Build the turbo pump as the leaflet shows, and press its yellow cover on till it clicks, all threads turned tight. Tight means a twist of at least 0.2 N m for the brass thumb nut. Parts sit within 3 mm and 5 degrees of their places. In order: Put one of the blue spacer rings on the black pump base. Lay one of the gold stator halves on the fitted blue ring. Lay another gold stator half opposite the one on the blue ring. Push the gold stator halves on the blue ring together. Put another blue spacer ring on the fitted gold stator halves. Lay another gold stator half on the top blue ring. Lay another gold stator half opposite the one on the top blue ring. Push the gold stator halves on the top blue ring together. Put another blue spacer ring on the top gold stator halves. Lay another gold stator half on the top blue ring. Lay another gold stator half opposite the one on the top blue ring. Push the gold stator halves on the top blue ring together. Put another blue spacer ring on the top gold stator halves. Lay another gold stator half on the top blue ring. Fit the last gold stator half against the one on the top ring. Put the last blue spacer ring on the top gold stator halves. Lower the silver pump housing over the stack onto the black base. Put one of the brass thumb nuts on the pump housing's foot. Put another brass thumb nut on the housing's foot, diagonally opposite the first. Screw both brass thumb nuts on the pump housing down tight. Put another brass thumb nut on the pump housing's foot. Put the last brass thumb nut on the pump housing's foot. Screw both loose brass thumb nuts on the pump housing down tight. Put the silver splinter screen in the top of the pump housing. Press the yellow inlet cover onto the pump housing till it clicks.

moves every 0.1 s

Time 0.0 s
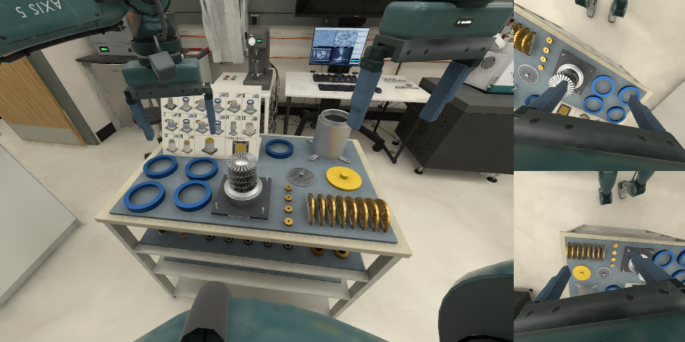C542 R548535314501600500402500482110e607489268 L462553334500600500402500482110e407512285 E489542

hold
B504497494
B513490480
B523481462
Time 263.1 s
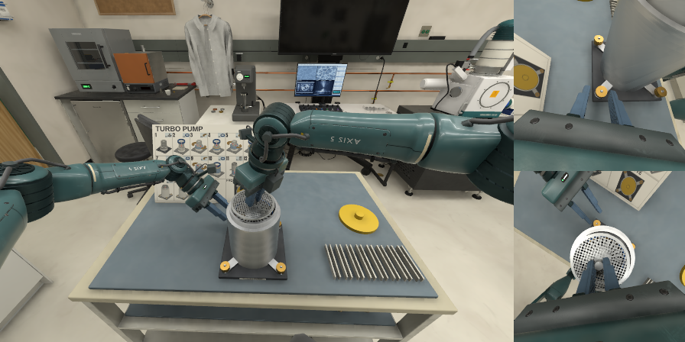C535 R497586337482597519572500569015e575528294 L477619358569570484477500403034e402552308 E511534

hold
R501502502
R501504503
R501505502
R500506501
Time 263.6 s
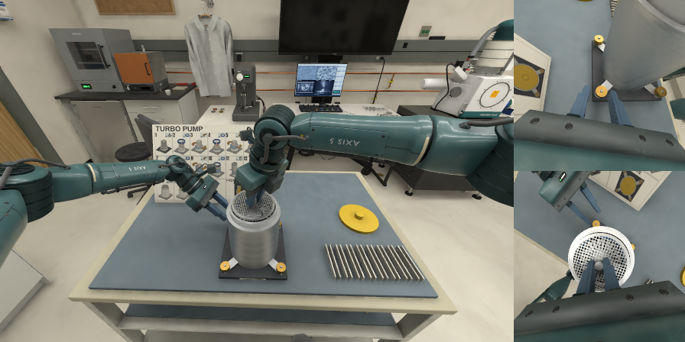C535 R498587338482597519572500569015e575529294 L477619358569570484477500403034e402552308 E511534

R500508500
R500509500
R501509500
R500508500
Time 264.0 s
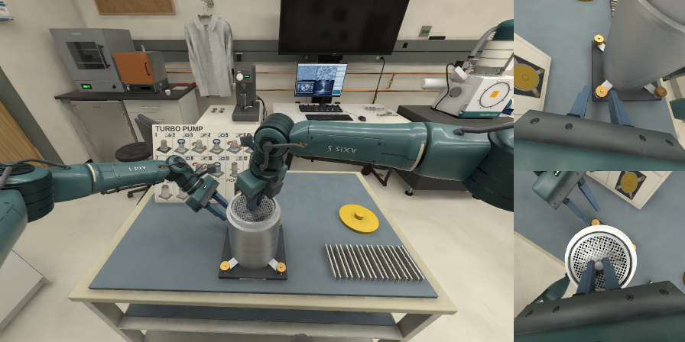C535 R498591338482597519572500569015e575531294 L477619358569570484477500403034e402552308 E511534

R500504500
hold
R500500500
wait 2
R500500500500500500514
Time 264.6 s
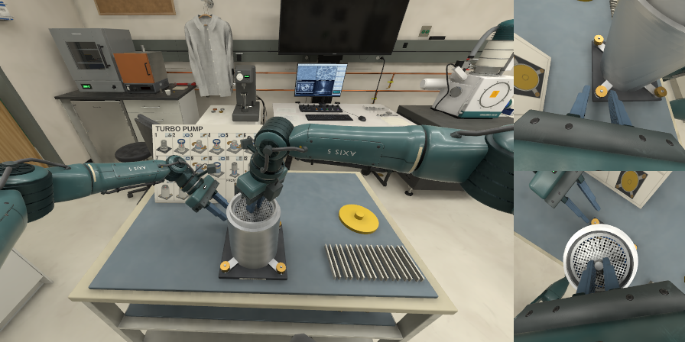C535 R498592338482597519572500569015e575532294 L477619358569570484477500403034e402552308 E511534

hold
hold
hold
R500497500
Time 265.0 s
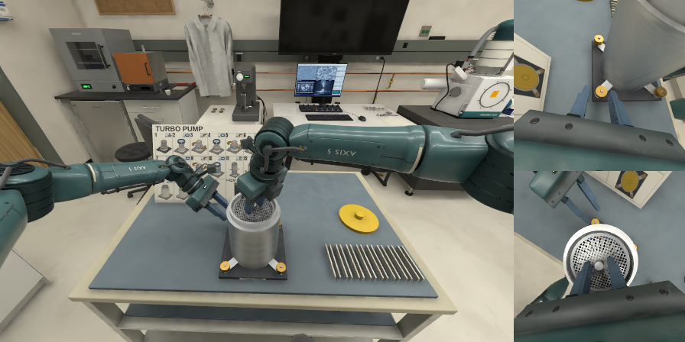C535 R498592338482597519572500569029e575532294 L477619358569570484477500403034e402552308 E511534

R500490500
R500479500500500500514
R500467500500501500500
R502461501501502501500
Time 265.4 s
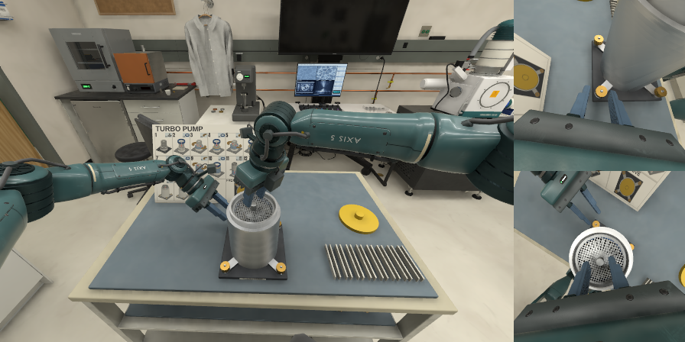C535 R498583338482597519572500569037e574527294 L477619358569570484477500403034e402552308 E511534

R504459501502502501500
R511470504503503501500
R520488507503503501500
R530505511502503502500
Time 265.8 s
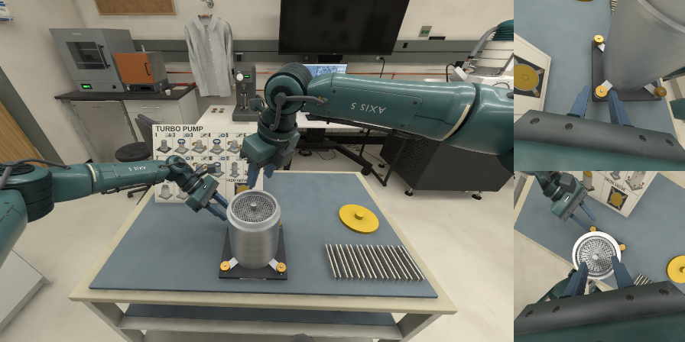C535 R503570340481595524575498566043e579522291 L477619358569570484477500403034e402552308 E511534

R538519513502503502500e530511492
R542526515502503502500e532513490
R542527515503503502500
R541528514503503502500
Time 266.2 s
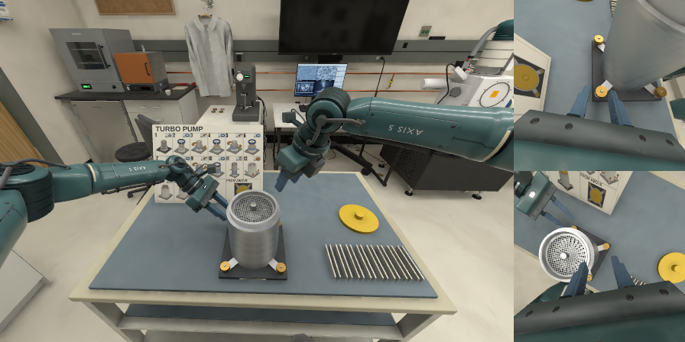C535 R521581346479594528578499562043e593528287 L477619358569570484477500403034e402552308 E511534

R541528514502503501500
R542527515502503501500
R542527515503503502500
R542527515503503502500
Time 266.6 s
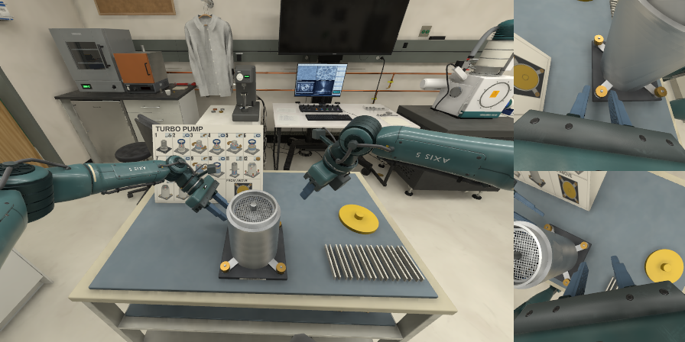C535 R539593352478592532581499559043e603536281 L477619358569570484477500403034e402552308 E511534

R543528515503503502500
R542527515503503502500
R542527515502503502500
R541527515502503502500
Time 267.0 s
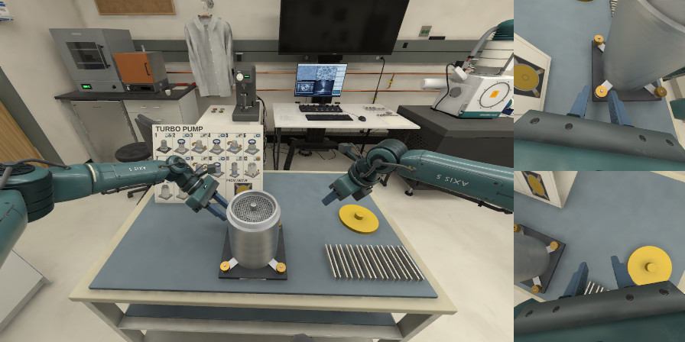C535 R558605358477590536584499555043e610544276 L477619358569570484477500403034e402552308 E511534

R541527514503503502500
R542527514503503502500
R542527515503503502500
R539526514502503501500
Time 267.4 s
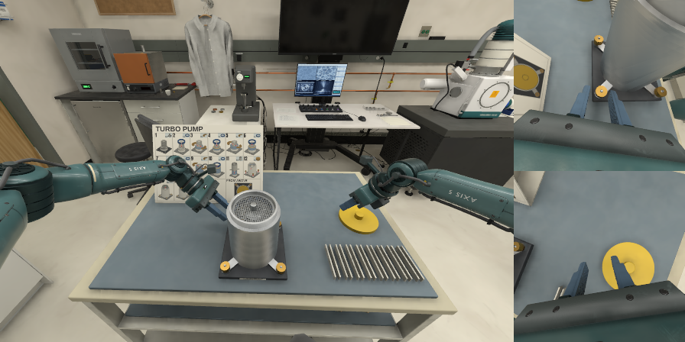C535 R577618365476588541586500551043e612553273 L477619358569570484477500403034e402552308 E511534

R534522512502503501500
R525516509502502501500
R517511506501501501500
R509505504
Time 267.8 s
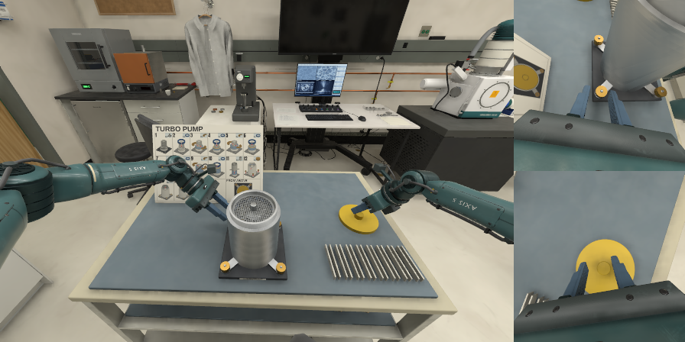C535 R588626368475587543587500549043e611558273 L477619358569570484477500403034e402552308 E511534

R503502501
hold
R500500500
hold
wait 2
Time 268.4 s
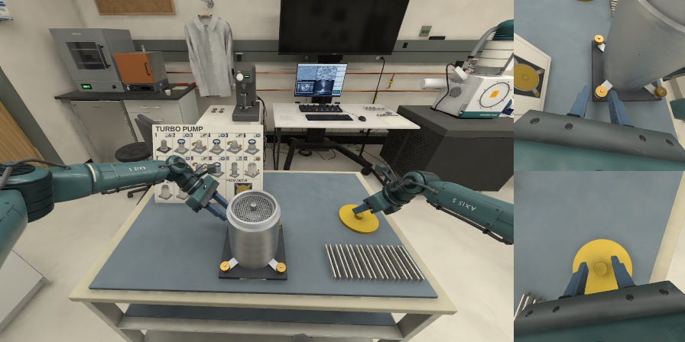C535 R589626369476587543587500549043e611559273 L477619358569570484477500403034e402552308 E511534

R501507497
R502514495
R502517496
R500514499
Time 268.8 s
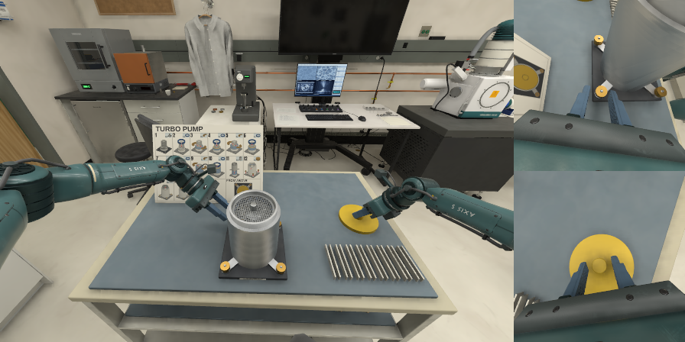C535 R590631367476587543587500549043e611561272 L477619358569570484477500403034e402552308 E511534

R499507500
R500502500
hold
R500500500500501500460
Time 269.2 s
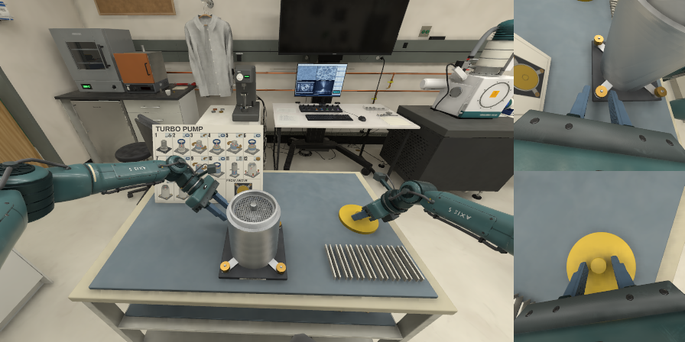C535 R590633367475587543587500549043e610562272 L477619358569570484477500403034e402552308 E511534

R499500500500501500460
R500500500500500500460
hold
hold
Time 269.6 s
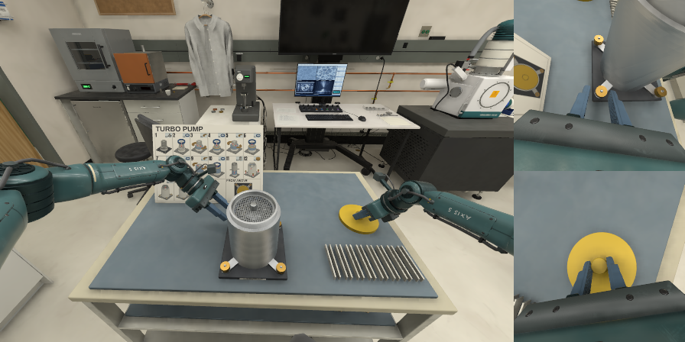C535 R590633367476587544588500548027e610562272 L477619358569570484477500403034e402552308 E511534

hold
R500499500
R500492500
R499482499e506487498
R491471497500499500500
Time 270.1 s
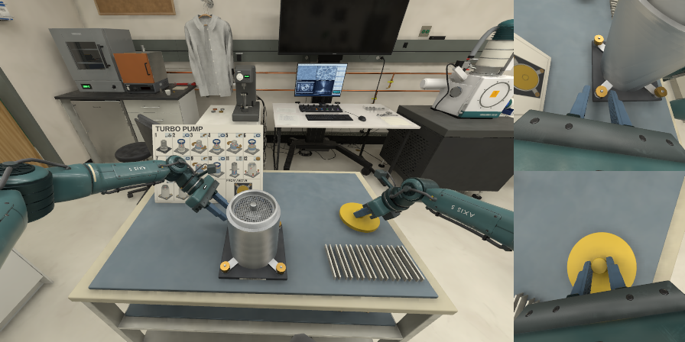C535 R590629367476587544588500548027e612559272 L477619358569570484477500403034e402552308 E511534

R481463494500498500500
R472460490500497500500
R466460488500496500500
R464460487500496500500
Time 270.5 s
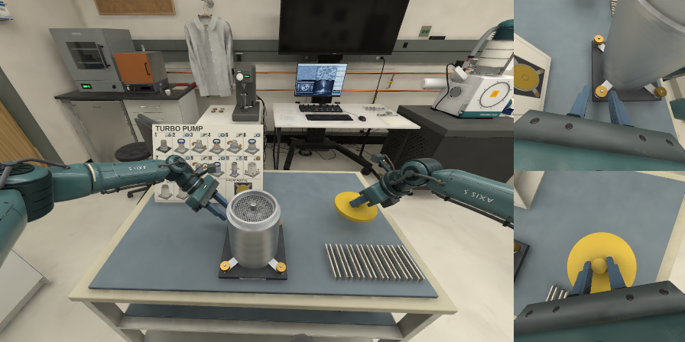C535 R578612364474587543586500552027e615550270 L477619358569570484477500403034e402552308 E511534

R463460488499496500500
R463461488499496500500
R463461488500496500500
R463461488500497500500
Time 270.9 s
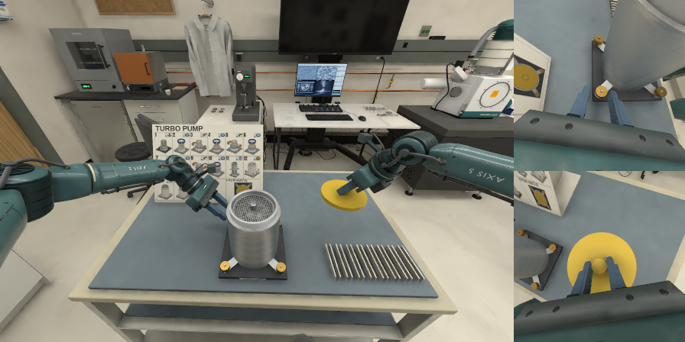C535 R562594358472587541583500556027e615541271 L477619358569570484477500403034e402552308 E511534

R463463487500497500500e492478507
R461468487500496500500
R459474486499496500500
R457480486499496501500
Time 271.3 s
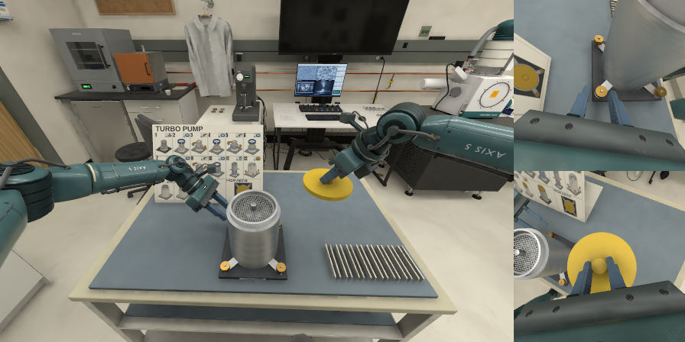C535 R545580353470587539580500561027e610533275 L477619358569570484477500403034e402552308 E511534

R455487485500496501500
R452495484500497500500
R450500484500497500500
R449505484500496500500
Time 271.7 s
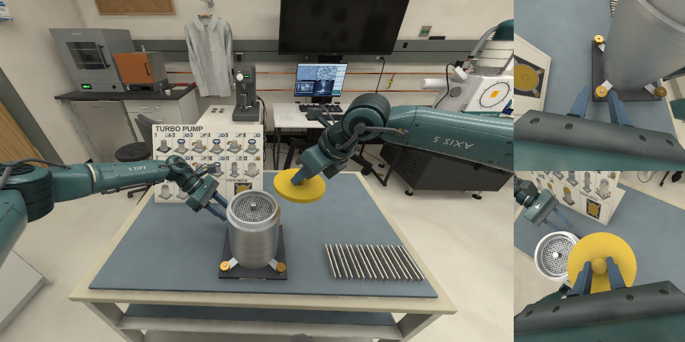C535 R524577346468587538576500564027e602530281 L477619358569570484477500403034e402552308 E511534

R449507484500496500500e473495517
R450508483500496501500e469495517
R452508484500497501500
R467509489501498500500
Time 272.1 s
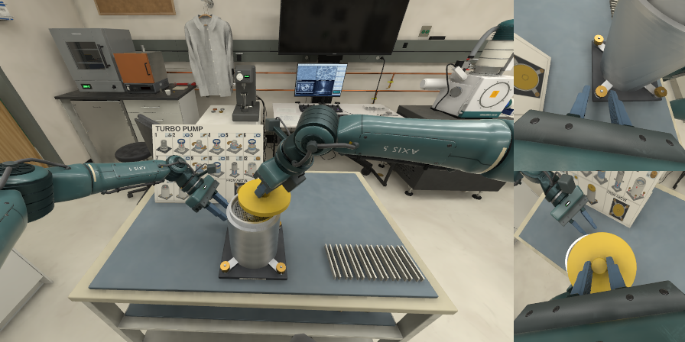C535 R501580339466587536573500569027e589528289 L477619358569570484477500403034e402552308 E511534

R483509495
R494507498500499501500
hold
R501500500
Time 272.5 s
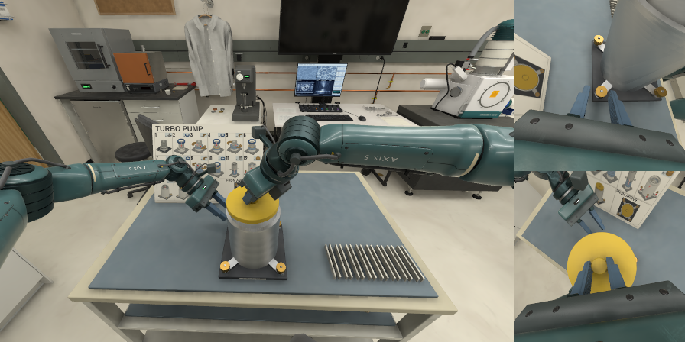C535 R497583338465586536572500570027e586529290 L477619358569570484477500403034e402552308 E511534

hold
hold
R501502501
R501504503
R501505503
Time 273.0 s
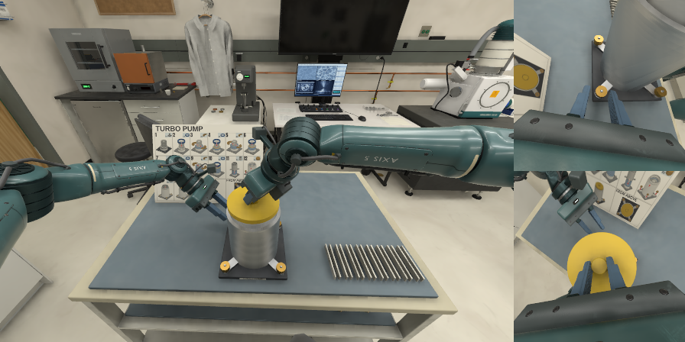C535 R497584338465586536572500570027e586530290 L477619358569570484477500403034e402552308 E511534

R500506501
R500507500
R499508501
R499509501
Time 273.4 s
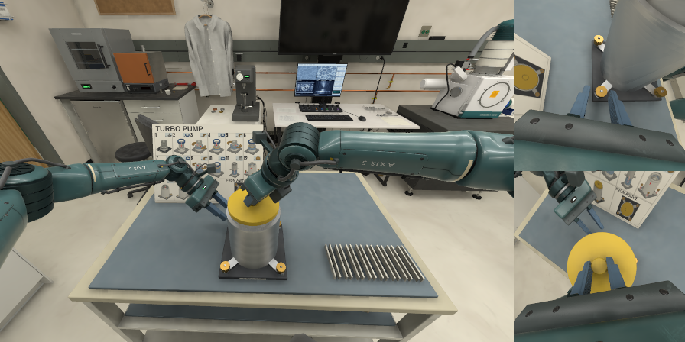C535 R497586339465586536572500570027e586531291 L477619358569570484477500403034e402552308 E511534

R498514502
R498517502499500499500
R497520503 L500502502499500500500
R498520503
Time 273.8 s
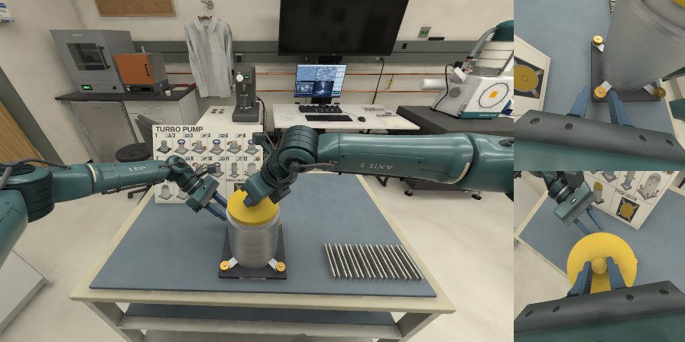C535 R497586340464586537572500569027e585532292 L477619359569571484477500403034e402553309 E511534

hold
R498516503
R498512502 L499501502
R499506501
